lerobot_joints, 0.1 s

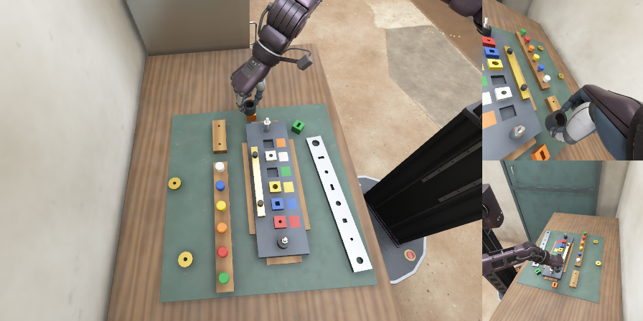R joints 108 84 -120 112 70 -43 28, 461 -348 118, 0 0 -100, 99 16 0, 15, tips 12 19 104, 13 56 106, 6 38 53, -8 36 47, -18 35 43. Torso joints 701. Base. Camera 630 17 599, -16 -43 -89, -91 41 -3
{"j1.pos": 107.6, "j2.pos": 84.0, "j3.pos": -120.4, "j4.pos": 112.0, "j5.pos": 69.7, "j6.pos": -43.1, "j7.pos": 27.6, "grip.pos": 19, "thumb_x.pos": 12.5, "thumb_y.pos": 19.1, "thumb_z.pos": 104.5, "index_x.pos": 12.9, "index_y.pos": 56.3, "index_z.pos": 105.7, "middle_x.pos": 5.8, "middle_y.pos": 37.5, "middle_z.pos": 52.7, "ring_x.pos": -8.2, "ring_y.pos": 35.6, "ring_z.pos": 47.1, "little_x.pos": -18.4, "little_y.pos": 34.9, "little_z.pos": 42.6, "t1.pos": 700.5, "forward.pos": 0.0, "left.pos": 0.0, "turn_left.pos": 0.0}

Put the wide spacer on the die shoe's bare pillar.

{"j1.pos": 106.5, "j2.pos": 87.1, "j3.pos": -120.0, "j4.pos": 120.6, "j5.pos": 63.2, "j6.pos": -45.8, "j7.pos": 34.8, "grip.pos": 0, "thumb_x.pos": 13.4, "thumb_y.pos": 32.1, "thumb_z.pos": 101.7, "index_x.pos": 14.6, "index_y.pos": 43.3, "index_z.pos": 102.3, "middle_x.pos": 5.8, "middle_y.pos": 37.6, "middle_z.pos": 52.6, "ring_x.pos": -8.4, "ring_y.pos": 35.3, "ring_z.pos": 47.7, "little_x.pos": -18.1, "little_y.pos": 34.9, "little_z.pos": 42.5, "t1.pos": 700.6, "forward.pos": -0.1, "left.pos": -0.1, "turn_left.pos": 0.0}
